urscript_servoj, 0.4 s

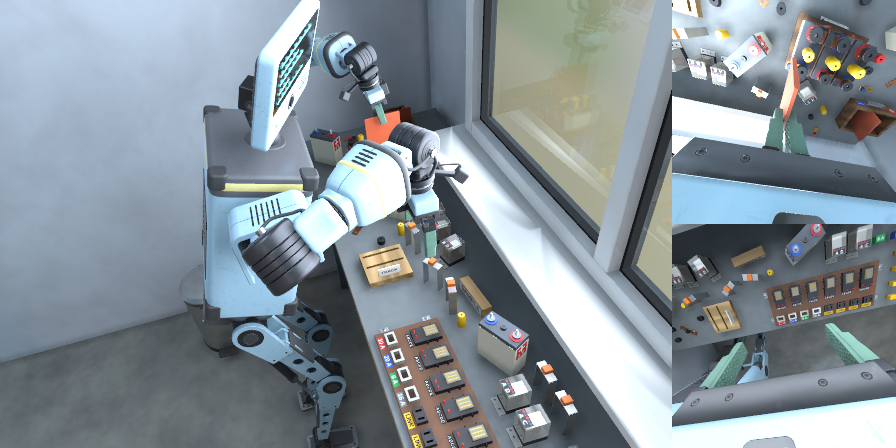R joints 22 126 21 114 133 -94 31, 329 -374 389, 0 0 -100, 0 -100 0, 110. L joints 137 55 -95 119 -77 92 64, 425 243 297, 20 -1 -98, 0 100 -1, 5. Torso joints 467. Base. Camera 97 -1125 1113, 7 76 -65, 96 -22 -15
servoj([0.3876, 2.1989, 0.3677, 1.9868, 2.3168, -1.6482, 0.5495]) # right
rq_move(0) # right
servoj([2.3977, 0.9620, -1.6626, 2.0845, -1.3427, 1.6134, 1.1203]) # left
rq_move(243) # left
set_torso([0.467])
set_base([0.000, 0.000, 0.0000])

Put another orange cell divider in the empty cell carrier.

servoj([0.3860, 2.1994, 0.3673, 1.9868, 2.3162, -1.6481, 0.5492]) # right
servoj([2.3827, 1.1431, -1.7021, 1.8792, -1.4185, 1.6524, 0.7352]) # left
rq_move(255) # left
set_base([0.000, 0.000, -0.0001])
